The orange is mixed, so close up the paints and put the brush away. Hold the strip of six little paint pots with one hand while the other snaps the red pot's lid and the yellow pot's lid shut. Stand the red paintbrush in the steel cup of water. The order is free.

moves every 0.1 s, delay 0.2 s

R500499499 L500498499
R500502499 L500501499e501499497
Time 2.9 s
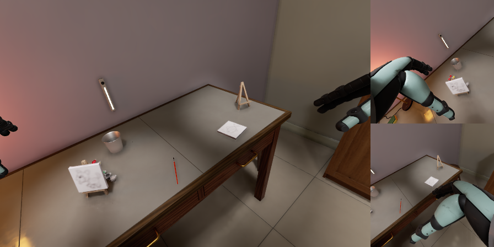C534 R548537302424564513537525589081t513490603i518589604m503590605e617536225 L424537301508596525549518415080t513510603i518411604m503411605e368534252

R501510500e502509502 L501509500e502501489
R502518501499500500500e504517504 L502517501499500500500e503506483
R502524501e506523506 L502522501e505514483
R501526501500500501500e506526506 L501524501e505522488
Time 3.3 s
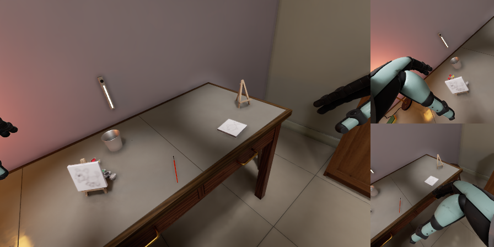C535 R547537300424564512537526589081t513490603i518589604m503590605e617536224 L423537299507597524549518415080t513510603i518411604m503411605e368531245

R500521500e506524506 L500521500500500500500e505523492
R500516498e505522507 L499517498e506521493
R500517497e505523508 L499517497e506521492
R499516498e504522508 L500517498e507521492
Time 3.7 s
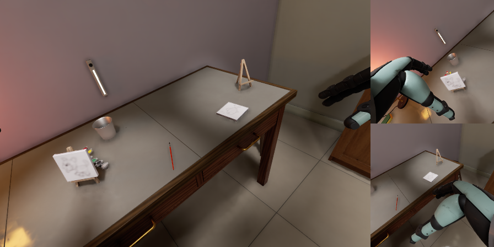C538 R543534294424563512536527589081t513490603i518589604m503590605e616533220 L419533292507597524550518415080t513510603i518411604m503411605e366527231

R499516498e504522509 L501519501500500501500e507523500
R500516497e504523509 L498517498e500541531
R499511497e504521510 L497512495501500500500e498549555
R497504497501500499500e502514509 L499506496501500499500e501535550
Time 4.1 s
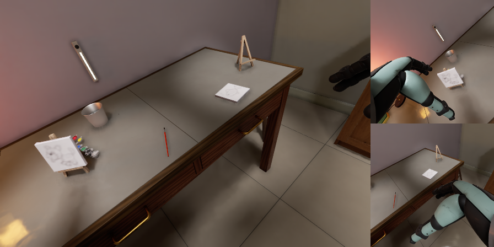C542 R539529287423563511535527590081t513490603i518589604m503590605e615528217 L414528284506597524550518416080t513510603i518411604m503411605e364526226

R498497496 L500499496501500499500e502513526
hold
L500497496500500500500
hold
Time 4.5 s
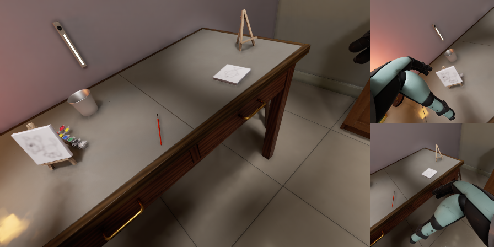C544 R536521282424564511535525590081t513490603i518589604m503590605e614523215 L412521277507596526551519416080t513510603i518411604m503411605e363528232

hold
hold
Li499500500m500510501
Li497500500m500536490
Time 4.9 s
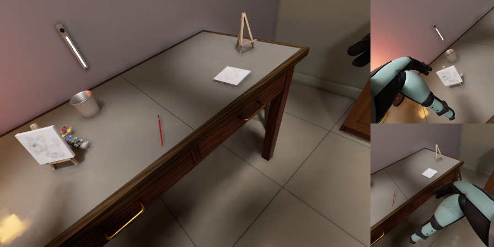C544 R537522282424564511535526590081t513490603i518589604m503590605e614524216 L412522278507596526551519416080t513510603i518411604m503411605e363528233

Li496500500m501549469
Li496500500m502537462
Lm501517471
hold
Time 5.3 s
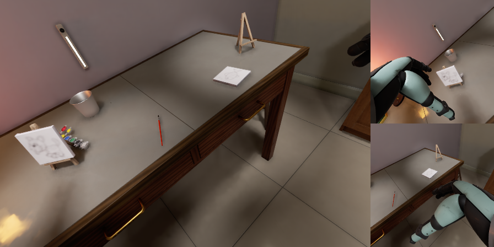C543 R537522282424564511535526590081t513490603i518589604m503590605e614524216 L412522278507596526551519416063t513510603i514411604m504459578e363528233

Lm500502494
Lm500500496
Rt503501501i500502499
Rt526517502i501508496m500506499
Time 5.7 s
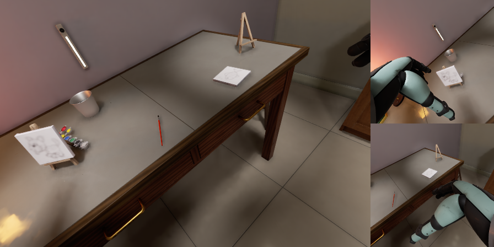C543 R537522282424564511535526590081t513490603i518589604m503590605e614524216 L412522278507596526551519416060t513511603i513412604m505463564e363528233

Rt547543492i503522487m500515496
Rt546566475i504528481m500529488
Rt517575462i504524481m500528486
Rt489560466i502513488
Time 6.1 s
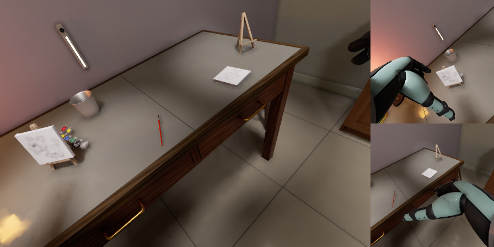C543 R537522282424564511535526590067t559527597i520606595m503606601e614524216 L412522278507596526551519416060t513511603i513412604m505463563e363528233

Rm500510492
Rt490510495i500502498m500505495
Rt496496504i495486512m500488509
Rt494484510i492458523m500449517
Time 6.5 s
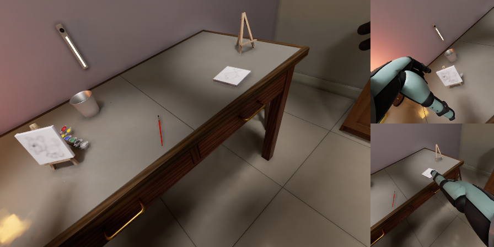C543 R537522282424564511535526590025t551585564i522618584m503626588e614524216 L412522278507596526551519416060t513511603i513412604m505463563e363528233

Rt485473510i493433520m501419494
Rt475465502i497441508m502429465
Rt475467494i500465499
Rt484479494i500489498
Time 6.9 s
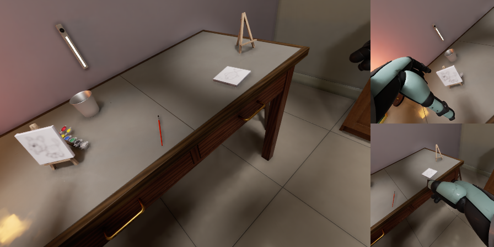C543 R537522282424564511535526590000t536560575i514556608m504546587e614524216 L412522278507596526551519416060t513511603i513412604m505463563e363528233

Rt491489496i500496499
Rm500499495
R499499499501499500500i501497499m500500496 L501500501t500495501i500505501
R496500499502498499500t499499499 L503503506500501501500t500490501i500511501
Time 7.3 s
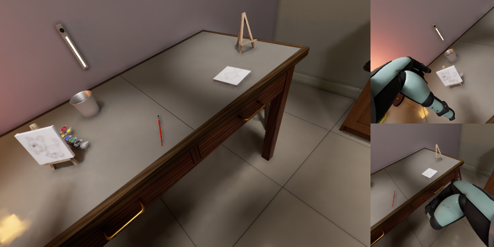C543 R537522282424564511535526590000t519538569i514542605m505537565e614524216 L412522278507596526551519416060t513511603i513412604m505463563e363528233

R492503500503497498500t499499499 L506509515499503502500t500488501i500512501e501501513
R487506501505495497500 L509517526498505503500t500487500i500508499e501503517
R482508502507493496500 L512522534498506504500t500488500i500508499e502502519
R480510502508492495500 L515526539499507504500t500488500i500510500e503501521
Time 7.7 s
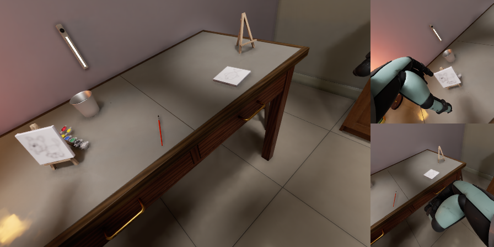C543 R533524283425566510531520593000t518537568i515540605m505537562e613525218 L415527285505597523547518414041t513498605i513426606m505463563e363529238

R480510502508492495500i500499500 L516527541499507504500t500493500i500506500m500500499
R480509501509492495500 L516527541498507504500t500501500i500501500
R480510501509492496500 L515528541498507505500t500498500i500502500
R480510502508491496500 L515527542499508505500t500497499i500506499
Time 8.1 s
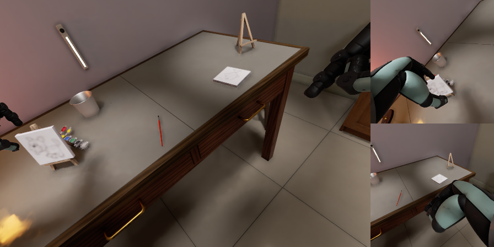C543 R525529284430570510520506598000t518537568i515540605m505537562e611527224 L421540303501598519537517409027t513488605i513433605m505463562e365529248

R480510502508491495500 L513525539499507504500t501484498i502517497m500500498
R479510501508492495500 L508521532499504503500t500498500i500501500m500500501
R479509501509492495500i500501500 L504515524500498501500e509499520
R480509501509492495500 L502509516499490499500
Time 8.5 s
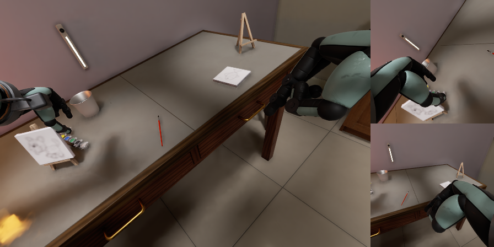C543 R515534285434574510507493599000t518537568i515540604m505537562e607529230 L427551320496599516527516405014t513480604i514444604m505463561e369527257

R481510501508492496500 L500506512499484498500i499497500
R481510502508492496500 L500506511499482498500
R480510502508492495500i499501501 L500505510498482498500
R479510501509492495500 L499505510498482498500
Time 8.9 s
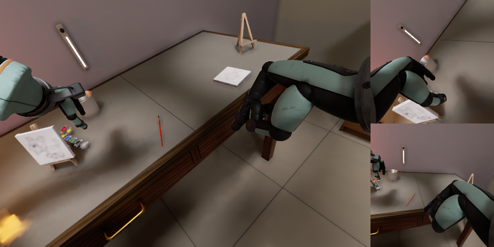C543 R507540287438578512494480598000t518537568i515538604m505537562e603531236 L427556327496599513547513413023t513485604i513436605m505463563e373525266

R480509501509492496500 L498506510498481498500
R480509501508492496500 L497505510498482498500
R480510501508492495500 L497505510498482499500
R480510501508492495500 L497505510498482499500
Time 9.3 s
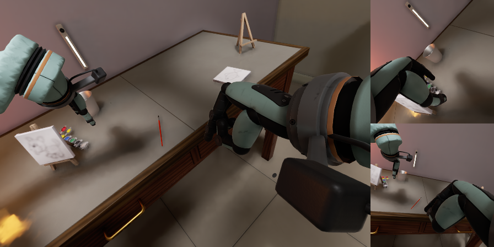C543 R498545288442581514480469593000t518537568i515540604m505537562e598533242 L426559331496600507570508429023t513485604i513436605m505463563e379523273

R480510501508492495500 L496505509499482498500
R480510501509492495500 L495504509499482498500
R480509501509492496500 L495504508498482498500
R480510501508492496500 L494504507498482498500
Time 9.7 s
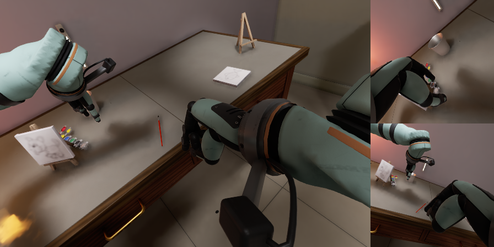C543 R489550289447583518466460585000t518537568i515540604m505537562e592535247 L424562336497600503587504451023t513485604i513436605m505463563e385521279

R481510502508492495500 L493504507498483498500e514494509
R480509502509491495500 L492503507498483498500e514493509
R480509501509492495500 L491502506499482499500e514492508
R480510501508492496500 L490503506498482500500e514493508
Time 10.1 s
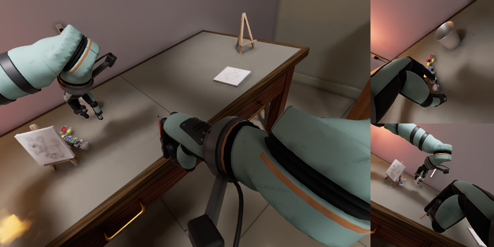C543 R480555291451585522452453574000t518537568i515540604m505537562e585537252 L421565340501600499597499476023t513485604i513436605m505463563e390519283

R480510501508492496500 L489502505498482500500e514493508
R480510500508492495500 L488503504498482500500e514494508
R481509500508492495500 L487502504499482499500e514493507
R482509501508492496500 L487502503499482499500e514494507
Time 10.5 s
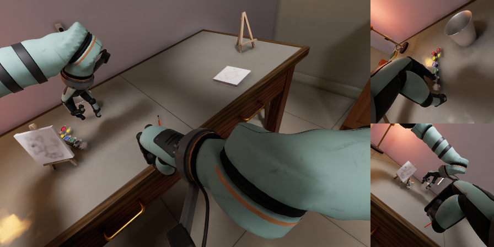C544 R471560292455585526440449561000t518537568i515540604m505537562e578538255 L416567343502600496600498504023t513485604i513436605m505463563e395516285

R485507501507494496500 L487502502498482500500e515495508
R490505500505496497500 L486501502498482500500e515497509
R494502499503497499500 L485501502498482499500
L486502502498482500500
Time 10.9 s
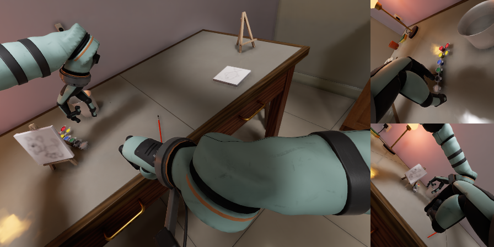C544 R464564293457585531431447550000t518537568i515540604m505537562e572539258 L410569345504600494595498532023t513485604i513436605m505463563e400514287

L486502502498482500500
L486502502498482500500
L486501502498482499500
L486501501499482499500
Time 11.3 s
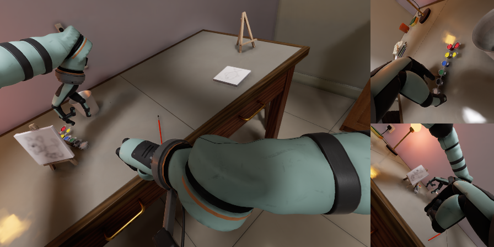C544 R463564293457585531431447549000t518537568i515540604m505537562e572539258 L404571346507599492582499558023t513485604i513436605m505463563e405515291

L485502499499483500500
L485502496498483500500
L483503492498482499500
L480504486499482498500
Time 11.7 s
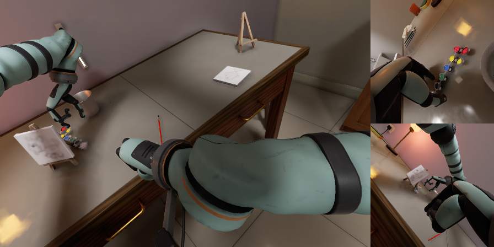C544 R463564293457585531431447549000t518537568i515540604m505537562e572539258 L397572347511599491563500578023t513485604i513436605m505463563e409519295

L480504482499484498500
L484502483499487499500
L491501488500492500500
L497500493500496500500
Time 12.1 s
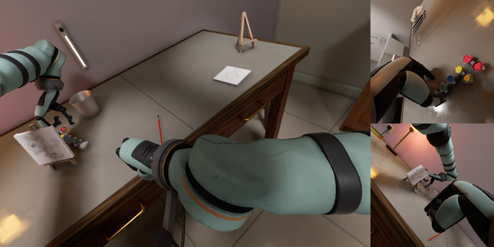C544 R463564293457585531431447549000t518537568i515540604m505537562e572539258 L389575342516599493542500591023t513485604i513436605m505463563e405522293

hold
hold
hold
hold
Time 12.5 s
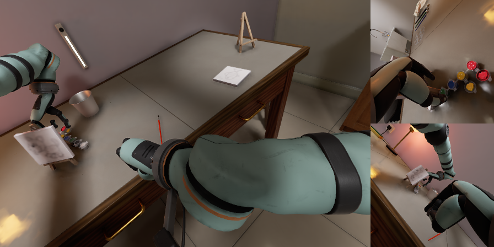C544 R463564293457585531431447549000t518537568i515540604m505537562e572539258 L388575341516598493539500592023t513485604i513436605m505463563e403522293

L501497497
R501497498 L501496496
R501497497 L501496495
L501496495
R500498498 L501497496
hold
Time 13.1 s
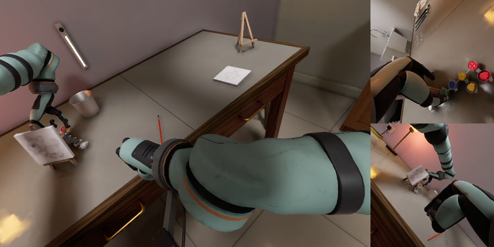C544 R464564293457585531431447549000t518537568i515540604m505537562e572539258 L388575340516598493539500592023t513485604i513436605m505463563e402521292

hold
L501502497
L502507497
L502511498
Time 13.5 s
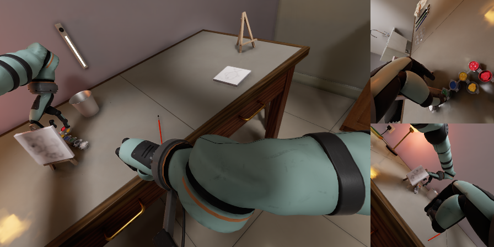C544 R463564293457585531431447549000t518537568i515540604m505537562e572539258 L388575340516598493539500592023t513485604i513436605m505463563e402521292

L501513498
L501513498500501500500
L501512497e506506506
L501509497e507504505
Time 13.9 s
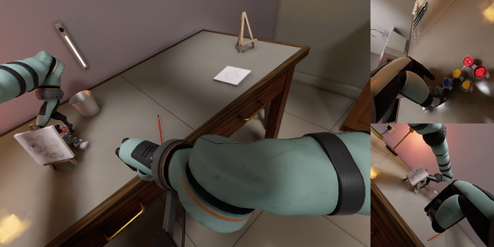C544 R463564293457585531431447549000t518537568i515540604m505537562e572539258 L388582340516598493540500592023t513485604i513436605m505463563e402524293

L501506498
L500505498
L500504497
hold
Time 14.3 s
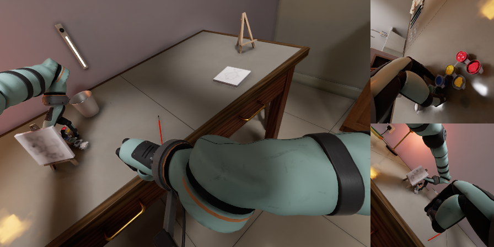C544 R464564293457585531431447549000t518537568i515540604m505537562e572539258 L388586340516598493540500592023t513485604i513436605m505463563e403526294

hold
hold
L501497498t500494500i500504500
L501493498
L500493498
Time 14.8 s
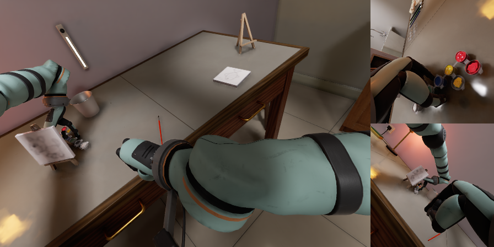C543 R463564293457585531431447549000t518537568i515540604m505537562e572539258 L388586341516598493540500592023t513486604i513437605m505463563e403526294

Lt500496500i500504500
L501496497t500496500
L501497497t500496500i500504500
Lt500496500i500504500
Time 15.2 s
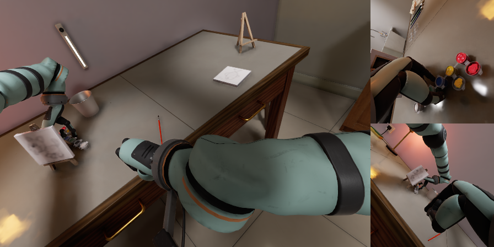C544 R464564293457585531431447549000t518537568i515540604m505537562e572539258 L388585340516598493540500592014t513479604i513441605m505463563e403525294

Lt500496500i500504500
Lt500496500i500504500
Lt500496500i500504500
Lt500496500i500504500
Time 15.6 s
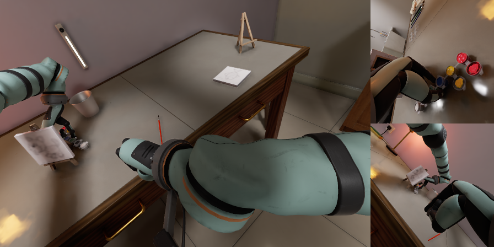C544 R464564293457585531431447549000t518537568i515540604m505537562e572539258 L388585340516598493540500592008t513475604i513446605m505463563e403525294

Lt499496500i500504500
Lt500496500i501504500
Lt500496500i501505500
Lt500495500i500505500
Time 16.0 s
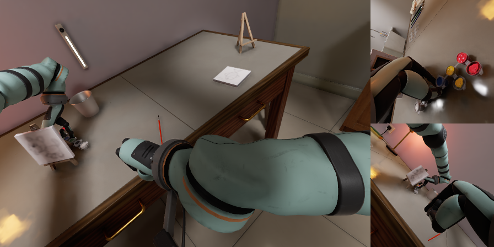C544 R464564293457585531431447549000t518537568i515540604m505537562e572539258 L388585340516598493540500592001t513470605i513451605m505463563e403525294

Lt500495500i500505500
Lt500498499i500502499
Lt500496498i501505498m500500498
Li501505498m500500497
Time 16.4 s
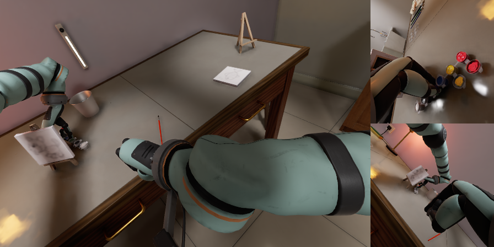C544 R464564293457585531431447549000t518537568i515540604m505537562e572539258 L388585340516598493540500592000t513467605i513454606m505463563e403525294

Lt501492498i501505498
Lm500500497
hold
L501498498
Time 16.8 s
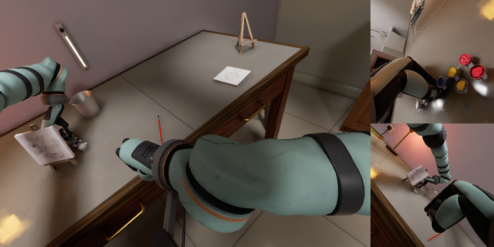C544 R464564293457585531431447549000t518537568i515540604m505537562e572539258 L388585340516598493540500592000t512469605i514457605m505463559e403525294

L503497500501499501500
L506497504502499503500
L509497508503498505500
L513497510503498506500
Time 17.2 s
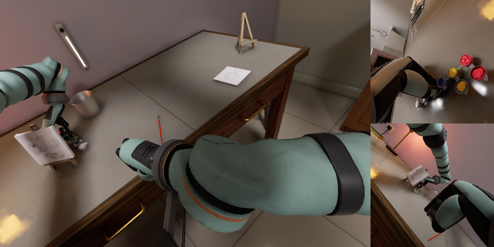C544 R464564293457585531431447549000t518537568i515540604m505537562e572539258 L389585342514599494539500592000t512468605i514457605m505463558e405525294

L517497509503498507500
L520497504503498507500
L524497497502501505500
L529497491502504504500
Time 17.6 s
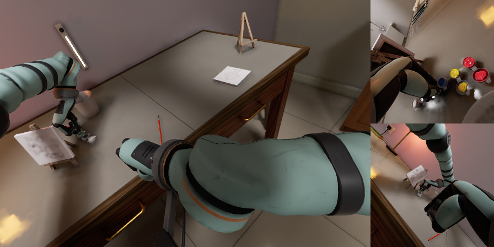C544 R463564293457585531431447549000t518537568i515540604m505537562e572539258 L396584346504600499536500593000t512468605i514457605m505463558e410525297

L530497488502507504500
L528498486502511505500
L525498487503514505500
L521497488503516504500
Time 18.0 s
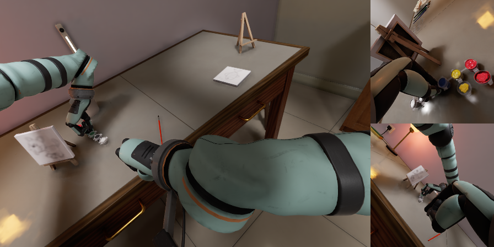C544 R463564293457585531431447549000t518537568i515540604m505537562e572539258 L408584343497600502547500588000t512468605i514457605m505463558e407519293

L518498489502517503500e497497497
L517498490501518502500e498500499
L515498492501518502500e500498499
L513498492502518502500
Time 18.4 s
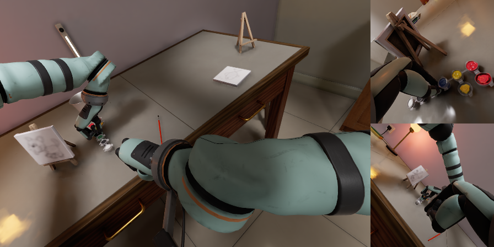C544 R463563293457585531431447549000t518537568i515540604m505537562e572539258 L416584338493599507568500573000t512468605i514457605m505463558e404516291

L512497492502518501500
L510498492501517500500
L509498493501517500500
L509498494501518501500
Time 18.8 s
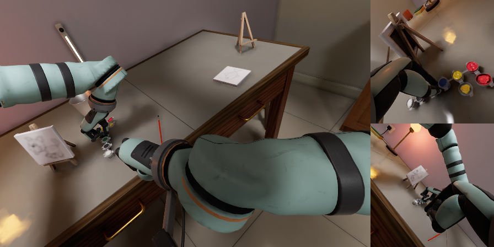C544 R463564293457585531431447549000t518537568i515540604m505537562e572539258 L421584336493599512586499552000t512468605i514457605m505463558e402515289

L509497494501518501500
L508497494501518500500
L507498494501518500500
L507498494501518500500
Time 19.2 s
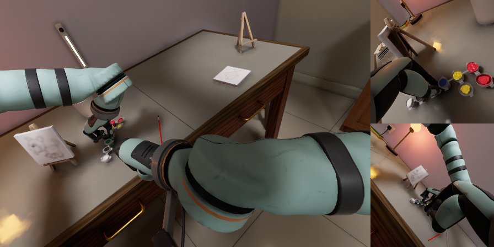C544 R463564293457585531431447549000t518537568i515540604m505537562e572539258 L425584334496599515596500526000t512468605i514457605m505463558e399514287

L506498494501518500500
L506498495501518500500
R500499499 L506498495501518500500e490507496
L505498495502518500500
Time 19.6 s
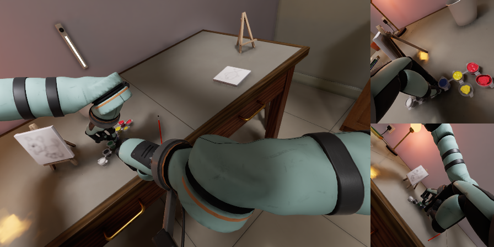C544 R463564293457585531431447549000t518537568i515540604m505537562e572539258 L428584332501599517600500498000t512468605i514457605m505463558e395514285

R500500500 L504498495502518499500
R499501501 L504497495501518499500
R499502501 L504497495501517500500
R499503502 L503498496502518500500
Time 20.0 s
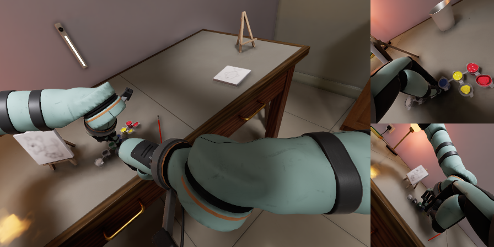C544 R463564293457585531431447549000t518537568i515540604m505537562e571539258 L431584330507598518596499471000t512468605i514457605m505463558e388519281

R498504503 L503498496502518499500
R497505503 L502498495501518499500
R498506504 L502498496501518499500
R498507505500501500500 L502498496502518499500e485516487
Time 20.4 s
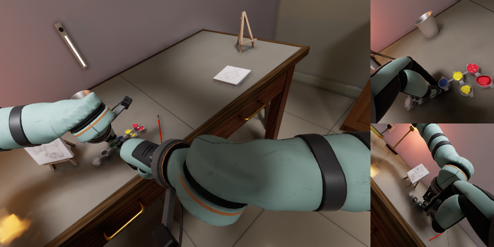C544 R462566295457585531431447549000t518537568i515540604m505537562e570541258 L432584329512598518584499446000t512468605i514457605m505463558e381526276

R497508505 L502498495502518499500
R496508506 L502498495501518499500
R496509506 L502498496501518499500
R497509507 L502498496501518498500
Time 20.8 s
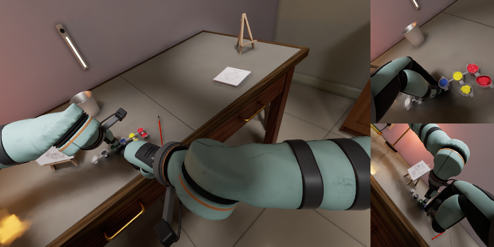C543 R461571298457585531431447549000t518537568i515540604m505537562e568545259 L434585328518597516566500424000t512468605i514457605m505463558e374535270

R497508506 L503498496501518498500
R497507505 L503498496501518499500
R498505504 L503498496501518499500
R498505503 L503498496500518498500
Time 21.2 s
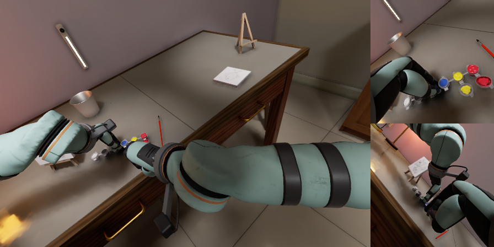C543 R459576302457585531431447550000t518537568i515540604m505537562e566548260 L435584327524597511542500409000t512468605i514457605m505463558e369544263

R498504503 L502498496500518498500
R498503502 L502499496500518499500
R499502501 L503499496501517499500
R500501501 L503499496501516499500
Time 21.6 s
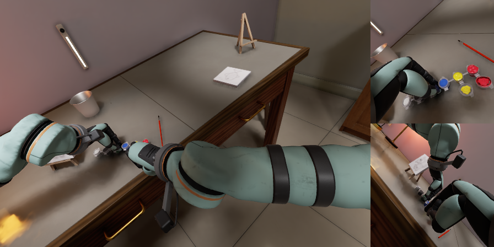C543 R458578303457585531431447550000t518537568i515540604m505537562e565549260 L436585325528596504515499401000t512468605i514457606m505463558e367551257

R500500500 L502499496500513499500
R500500500 L501499497500509499500
hold
L501498499500501500500
